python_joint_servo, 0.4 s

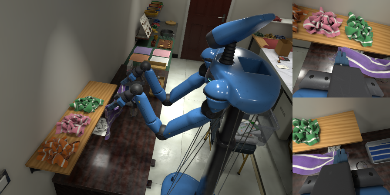R joints -5 35 116 -4 -106 3, 659 -178 390, 71 0 -71, 0 -100 0, 2. L joints -12 35 115 -9 -105 6, 660 127 388, 71 0 -71, 0 -100 0, 2. Torso joints 790. Base. Camera 319 1186 1247, 9 -82 -57, -98 -17 7
right.servo_j([-0.092, 0.610, 2.029, -0.071, -1.857, 0.045])
right.gripper.move(0.002)
left.servo_j([-0.205, 0.618, 2.000, -0.149, -1.839, 0.104])
left.gripper.move(0.002)
torso.move(0.790)
base.move(0.000, 0.000, 0.000)

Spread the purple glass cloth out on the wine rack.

right.servo_j([-0.092, 0.614, 2.008, -0.072, -1.845, 0.045])
right.gripper.move(0.001)
left.servo_j([-0.193, 0.624, 1.979, -0.136, -1.835, 0.103])
left.gripper.move(0.000)
